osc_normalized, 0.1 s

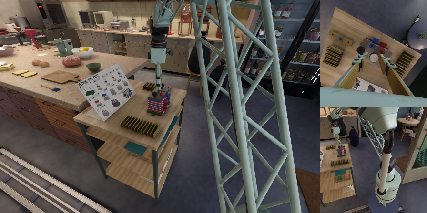R 842 -34 1040, 1 0 -100, -94 34 -1, 46. Base. Head -16 37. Camera 64 185 1465, 77 -23 -60, -28 -96 0

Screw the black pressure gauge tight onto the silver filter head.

[0.000, 0.000, 0.000, 0.000, 0.001, 0.252, 0.47, 0.000, 0.000, 0.000, 0.000, 0.000]
